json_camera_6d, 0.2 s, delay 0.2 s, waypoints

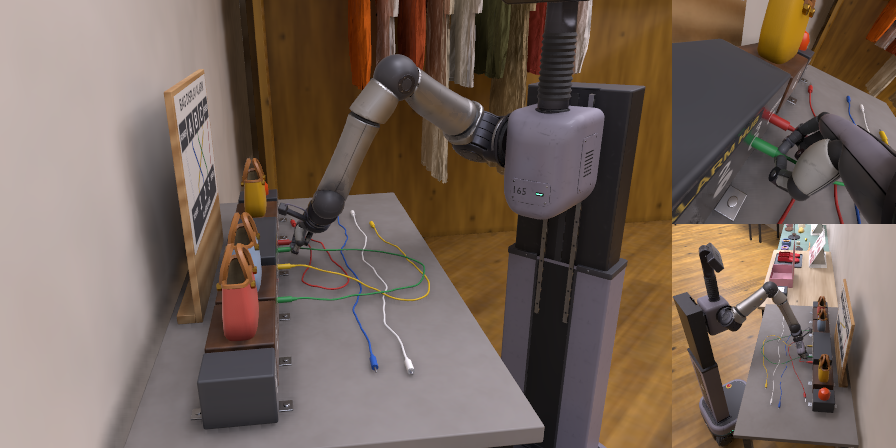R -106 66 1353, -42 86 30, -4 -35 94, 0, tips 12 31 90, 16 45 92, 6 38 53, -8 35 48. Base. Camera 562, -4 -94 -35
{"arm": {"position": [-0.106, 0.066, 1.353], "rotation": [-0.908, -0.378, -0.184, -0.045, -0.348, 0.936], "gripper": 0.000, "thumb": [0.012, 0.031, 0.090], "index": [0.016, 0.045, 0.092], "middle": [0.006, 0.038, 0.053], "ring": [-0.008, 0.035, 0.048]}, "base": [0.000, 0.000, 0.000]}

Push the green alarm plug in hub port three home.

{"arm": {"position": [-0.103, 0.066, 1.353], "rotation": [-0.907, -0.375, -0.189, -0.054, -0.342, 0.938], "gripper": 0.000, "thumb": [0.015, 0.041, 0.085], "index": [0.018, 0.035, 0.085], "middle": [0.006, 0.038, 0.053], "ring": [-0.009, 0.036, 0.047]}, "base": [0.000, 0.000, 0.001]}
